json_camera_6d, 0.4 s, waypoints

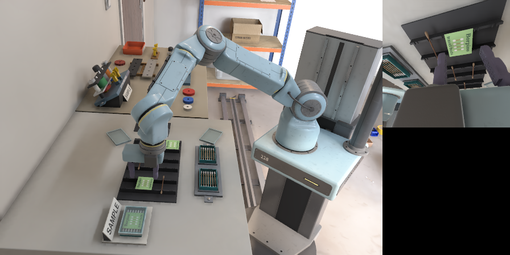R -105 129 864, -5 84 54, -100 -6 1, 52. Camera 639, 5 -84 -54
{"arm": {"position": [-0.105, 0.129, 0.864], "rotation": [-0.041, 0.542, -0.839, -0.998, -0.064, 0.007], "gripper": 0.052}}

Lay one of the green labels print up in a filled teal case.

{"arm": {"position": [-0.105, 0.137, 0.869], "rotation": [-0.026, 0.539, -0.842, -0.998, -0.062, -0.008], "gripper": 0.052}}
